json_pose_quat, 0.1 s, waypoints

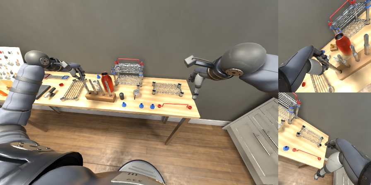R 487 -150 270, 0 0 -100, 100 0 0, 96, tips 15 -12 123, 21 106 124, 4 106 125, -13 107 122, -28 104 102. L 501 499 194, 8 -2 -100, -100 0 -8, 1, tips 15 -40 124, 24 -60 125, 6 -53 124, -10 -41 57, -22 -41 51. Camera 127 19 574, 66 16 -74, 24 -97 0
{"right": {"position": [0.487, -0.150, 0.270], "rotation": [0.000, -0.707, -0.707, 0.000], "gripper": 0.096, "thumb": [0.015, -0.012, 0.123], "index": [0.021, 0.106, 0.124], "middle": [0.004, 0.106, 0.125], "ring": [-0.013, 0.107, 0.122], "little": [-0.028, 0.104, 0.102]}, "left": {"position": [0.501, 0.499, 0.194], "rotation": [0.021, -0.707, 0.707, -0.034], "gripper": 0.001, "thumb": [0.015, -0.040, 0.124], "index": [0.024, -0.060, 0.125], "middle": [0.006, -0.053, 0.124], "ring": [-0.010, -0.041, 0.057], "little": [-0.022, -0.041, 0.051]}}

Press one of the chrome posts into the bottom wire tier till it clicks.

{"right": {"position": [0.486, -0.150, 0.270]}, "left": {"position": [0.503, 0.499, 0.198], "rotation": [0.018, -0.710, 0.703, -0.033], "gripper": 0.000, "thumb": [0.016, -0.052, 0.119], "index": [0.022, -0.050, 0.122], "middle": [0.006, -0.051, 0.123], "ring": [-0.009, -0.041, 0.057], "little": [-0.021, -0.042, 0.051]}}
